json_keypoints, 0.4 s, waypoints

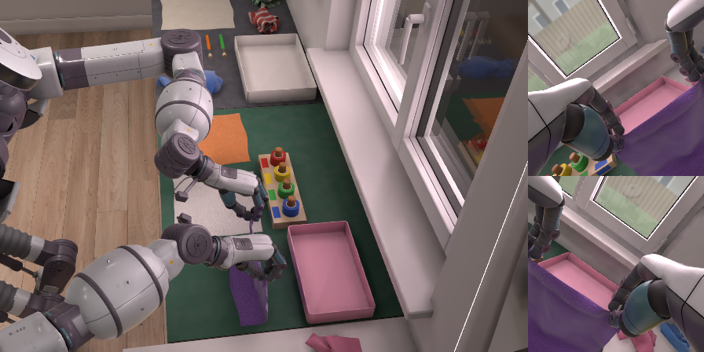R 768 -327 166, 28 6 -96, 94 20 29, 0, tips 22 51 152, 29 70 154, 6 69 153. L 746 -141 166, 29 0 -96, -96 0 -29, 0, tips 22 -50 152, 30 -70 154, 6 -67 154. Base. Camera 675 -1175 1287, 7 72 -69, 100 -6 4
{"right": {"points": [734.5, -334.4, 280.5, 758.6, -328.8, 162.7, 777.3, -324.8, 168.4], "thumb": [21.6, 50.9, 152.1], "index": [29.4, 70.0, 154.3], "middle": [6.4, 69.1, 153.0]}, "left": {"points": [711.4, -141.3, 280.8, 736.2, -141.0, 163.0, 755.4, -141.0, 168.7], "thumb": [22.3, -50.2, 152.4], "index": [30.5, -69.6, 154.4], "middle": [6.2, -66.7, 154.1]}, "base": [0.0, 0.0, 0.000]}

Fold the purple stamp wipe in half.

{"right": {"points": [751.8, -332.7, 254.5, 781.0, -325.9, 137.9, 799.5, -321.9, 144.4], "thumb": [23.1, 58.7, 149.6], "index": [29.1, 62.8, 151.8], "middle": [6.5, 67.7, 152.3]}, "left": {"points": [728.0, -137.9, 254.0, 758.6, -138.0, 137.5, 777.6, -137.9, 144.3], "thumb": [22.5, -59.1, 149.3], "index": [30.0, -62.9, 152.2], "middle": [6.4, -64.9, 153.1]}}
